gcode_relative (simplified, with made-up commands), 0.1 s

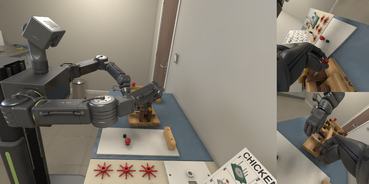R 563 51 1013, -1 0 -100, -11 99 0, 18, tips 12 23 105, 20 54 105, 5 55 105, -9 34 55, -18 33 50. L 474 132 954, 26 2 -97, -6 100 0, 12, tips 12 -26 105, 20 -51 105, 4 -50 105, -9 -36 47, -18 -35 43. Base. Camera 443 -716 1469, 9 91 -41, 99 -6 10

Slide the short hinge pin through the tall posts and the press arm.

T1 G91 G1 X0.0 Y0.0 Z0.0 A0.0 B0.0 C0.0 S18.6
T2 G91 G1 X0.8 Y0.4 Z0.2 A0.0 B0.0 C0.0 S0.0
